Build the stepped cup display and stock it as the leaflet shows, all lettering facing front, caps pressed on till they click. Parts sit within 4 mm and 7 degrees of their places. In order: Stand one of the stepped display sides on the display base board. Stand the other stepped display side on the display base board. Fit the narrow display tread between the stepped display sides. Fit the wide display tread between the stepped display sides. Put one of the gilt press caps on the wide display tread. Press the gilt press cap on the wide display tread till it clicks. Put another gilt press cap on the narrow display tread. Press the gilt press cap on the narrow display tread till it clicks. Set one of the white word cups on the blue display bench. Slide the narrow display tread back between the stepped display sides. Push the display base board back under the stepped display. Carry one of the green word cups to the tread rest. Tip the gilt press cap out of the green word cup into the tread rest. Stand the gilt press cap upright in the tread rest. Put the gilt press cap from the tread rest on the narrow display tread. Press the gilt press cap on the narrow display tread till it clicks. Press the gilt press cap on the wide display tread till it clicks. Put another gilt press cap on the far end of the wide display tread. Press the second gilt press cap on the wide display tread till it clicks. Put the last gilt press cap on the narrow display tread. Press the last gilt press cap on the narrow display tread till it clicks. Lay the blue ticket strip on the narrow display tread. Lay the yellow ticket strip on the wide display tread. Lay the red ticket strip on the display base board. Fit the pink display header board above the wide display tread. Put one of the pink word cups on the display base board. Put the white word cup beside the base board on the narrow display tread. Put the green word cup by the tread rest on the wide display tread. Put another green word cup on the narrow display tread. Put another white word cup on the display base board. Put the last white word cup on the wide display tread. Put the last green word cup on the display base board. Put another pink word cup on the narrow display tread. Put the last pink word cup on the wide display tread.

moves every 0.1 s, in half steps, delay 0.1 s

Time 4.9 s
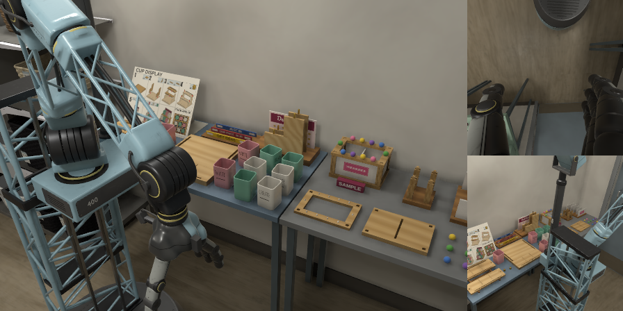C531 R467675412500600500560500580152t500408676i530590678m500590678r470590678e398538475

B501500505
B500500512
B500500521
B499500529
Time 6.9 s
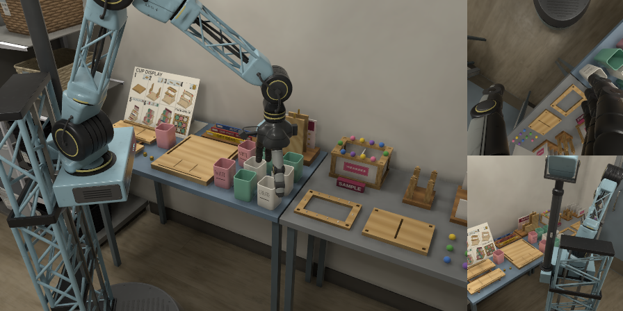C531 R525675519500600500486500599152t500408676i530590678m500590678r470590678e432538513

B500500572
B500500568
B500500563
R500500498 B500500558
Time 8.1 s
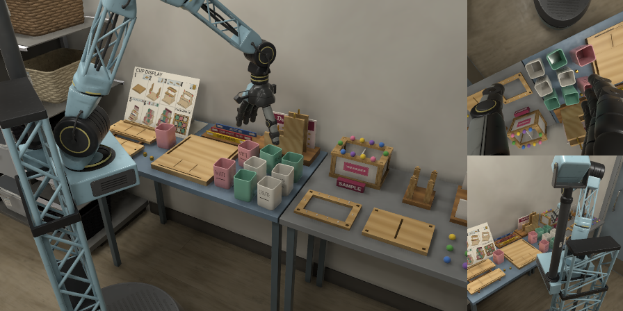C531 R518675584500600500447500585152t500408676i530590678m500590678r470590678e435538543

hold
hold
R506500511500504500500t500501500i500499500m500499500r500499500
R511500523500508500500t500504500i500496500m500496500r500496500
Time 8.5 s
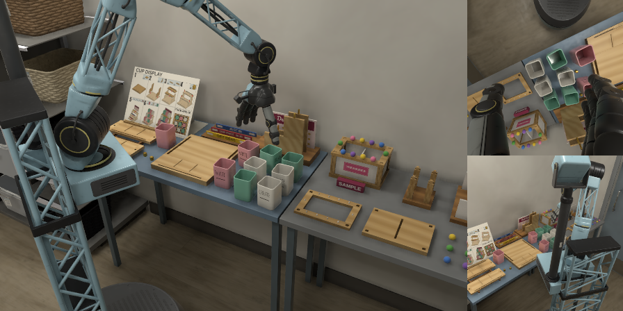C531 R518675584500600500447500585152t500408676i530590678m500590678r470590678e435538543

R514500530500510500500t500507500i500492500m500492500r500492500
R514502530500510500500t500510500i500490500m500490500r500490500
R517500536500512500500t500510499i500490499m500490499r500490499
R520500542500514500500t500509499i500490499m500490499r500490499
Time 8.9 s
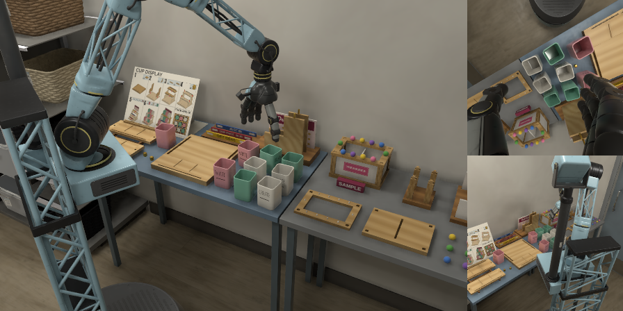C531 R521675590500600500454500589140t500417677i530580679m500580679r470580679e438539545

R523500547500516500500t500507500i500490500m500490500r500490500
R521502550500516500500t500506500i500490500m500490500r500490500
R523500547502516500500t500507500i500489500m500489500r500489500
R523500547502518500500t500507500i500489500m500489500r500489500
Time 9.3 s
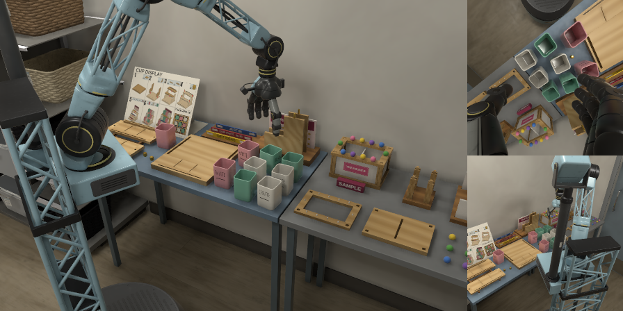C531 R525676600499600500464500593119t500425676i530568678m500568678r470568678e443542550

R523500547500518500500t500508499i500488500m500488500r500488500
R523500549500516498500t500508499i500488500m500488500r500488500
R523502549500516498500t500509500i500488500m500488500r500488500
R523500547502516500500t500510500i500489500m500489500r500489500
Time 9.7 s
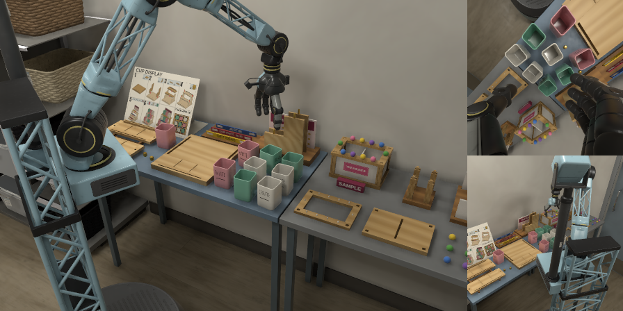C531 R530676610500600500477500597096t500434676i530554678m500554678r470554678e448546556

R522500545502516500500t500510500i500489500m500489500r500489500
R525500547500516500500t500511500i500488500m500488500r500488500
R523500547500516500500t500510500i500488500m500488500r500488500
R523500547500516498500t500510500i500488500m500488500r500488500
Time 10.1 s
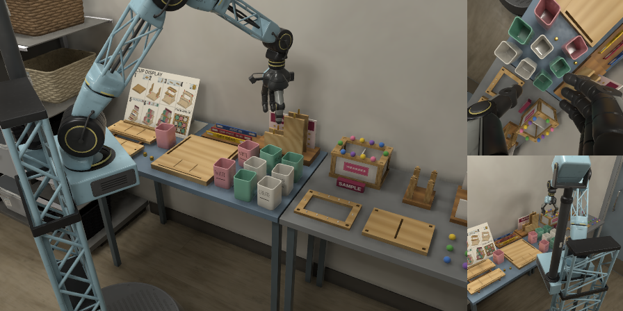C531 R535676620499600500489499599072t500445676i530540678m500540678r470540678e452550561

R525500547502518498500t500511500i500488500m500488500r500488500
R523500547502518500500t500512500i500495500m500495500r500495500
R523502547500516500500t500512500i500495500m500495500r500495500
R522502545500516500500t500512500
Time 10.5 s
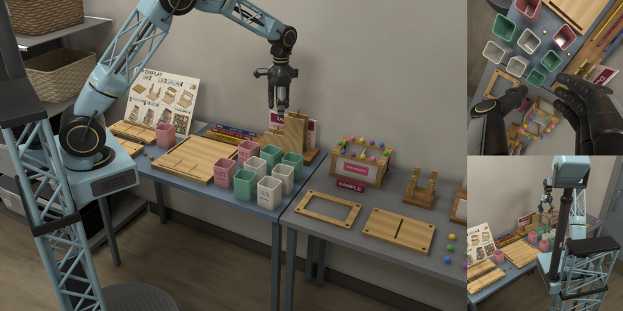C531 R540676630499600501501499600048t500457676i530529678m500529678r470529678e456555568

R523502547500516498500t500512500
R523502547500516498500t500503499i500497499m500497499r500497499
R523502549502516500500t500510497i500494498m500494498r500494498
R523504547502516500500t500502500i500501500m500501500r500501500
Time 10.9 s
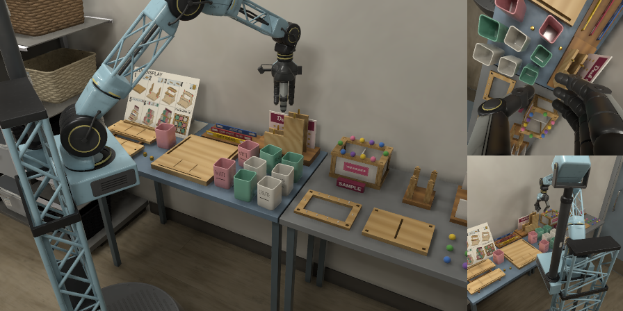C531 R545676640500600501513500599035t500467676i530526678m500526678r470526678e460560575

R522504545500518498500t500502500i500501501m500501501r500501501
R523504547500518498500t500506499i500498500m500498500r500498500
R523506547502516500500t500501501i500501501m500501501r500501501
R524508545502516500500t500503500i500499500m500499500r500499500
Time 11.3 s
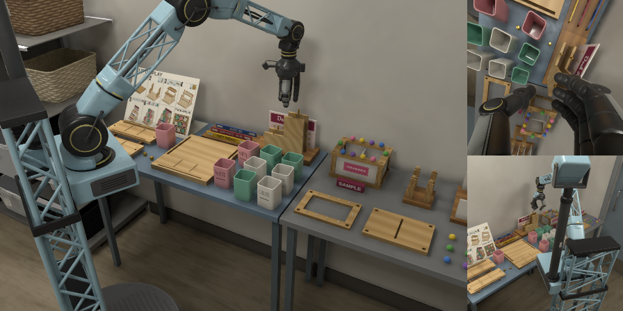C531 R550677651500600501527499596027t500473675i530524678m500524678r470524678e465569584

R522510545500516498500t500498501i500503500m500503500r500503500
R521510548500516498500i500502500m500502500r500502500
R520512546502516498500
R522514539502516500500
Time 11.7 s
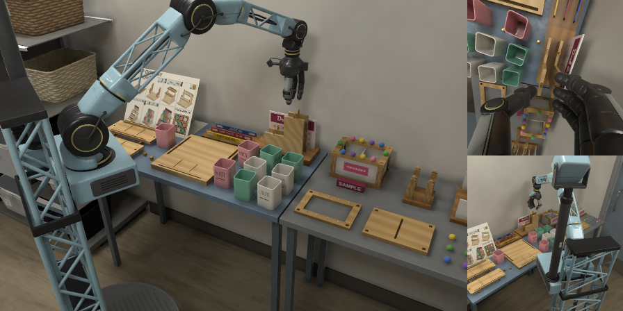C531 R555679660500600501537499593031t500472675i530526678m500526678r470526678e467575590

R517516534500514500500
R512520527500512500500
R509522519500510498500
R510520515502508498500
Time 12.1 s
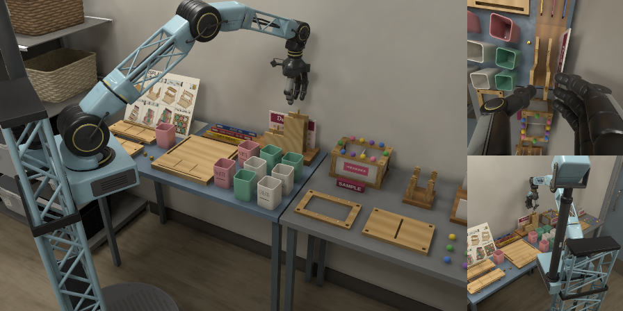C531 R558682666500600501546499589031t500471676i530526678m500526678r470526678e470583596

R506526511
R503532504500502500500
R500526500
R500516500
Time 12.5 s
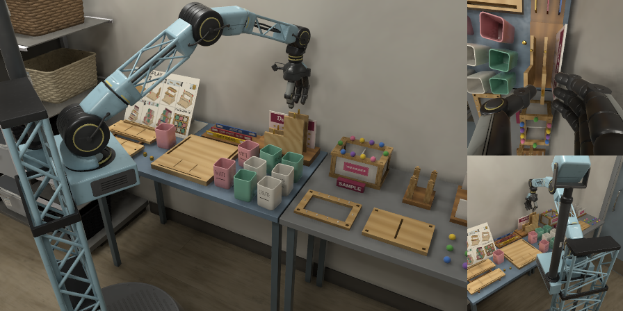C531 R559688668500600501549499587031t500471676i530526678m500526678r470526678e472587599

R500506500
hold
hold
R507516495t500501500i500499500m500499500r500499500
R513532490502500498500t500504500i500495500m500495500r500495500
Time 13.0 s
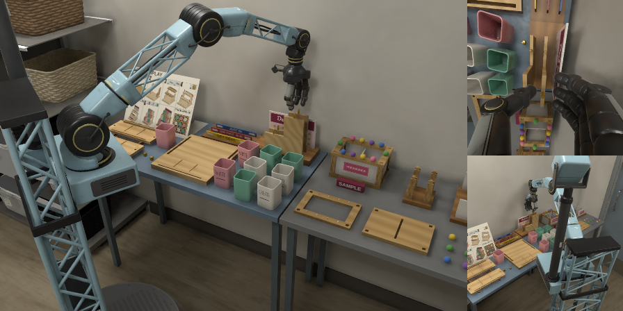C531 R559690668501600501549499587031t500471676i530526678m500526678r470526678e472588599

R513544490
R507540493t500504500i500495500m500495500r500495500
R502536498t500504500i500495500m500495500r500495500
R500530500t500504500i500496500m500496500r500496500
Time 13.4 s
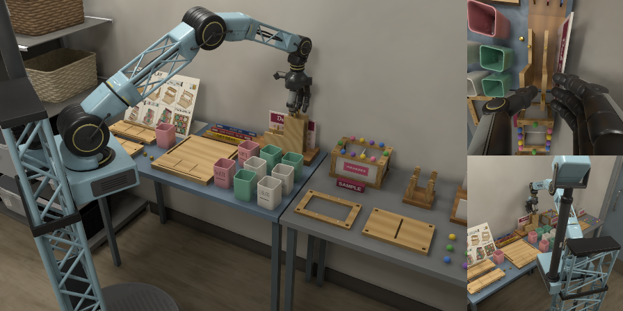C531 R561697667501600502549498587023t500475676i530522678m500522678r470522678e474591599

R500518500t500504500i500495500m500495500r500495500
R500510500t500504500i500495500m500495500r500495500
Rt500504500i500495500m500495500r500495500
Rt500504500i500495500m500495500r500495500
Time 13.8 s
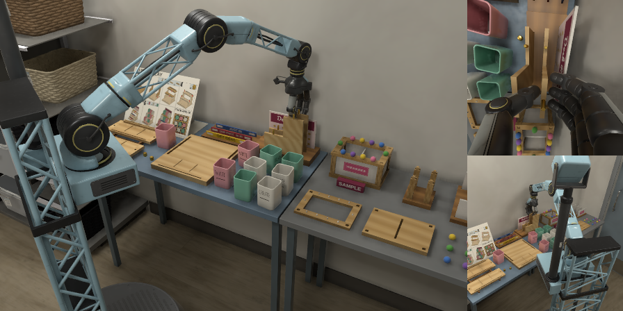C531 R561702667501600502549498587012t500480675i530516678m500516678r470516678e475593599

Rt500504500i500495500m500495500r500495500
Rt500499500i500499500m500495500r500495500
Ri500501500m500500499r500495500
Rt500505498i500497499m500498499r500498499
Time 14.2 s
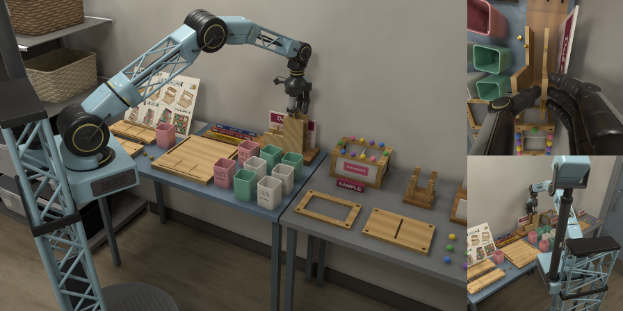C531 R561702667502600502549498587007t500481676i530513678m500511678r470511678e475593599

R500496498t500516494i500492497m500494497r500495497
R500478498t500520492i500490496m500491497r500493496
R500454498
R500440498t500519492i500489496m500489496r500490496
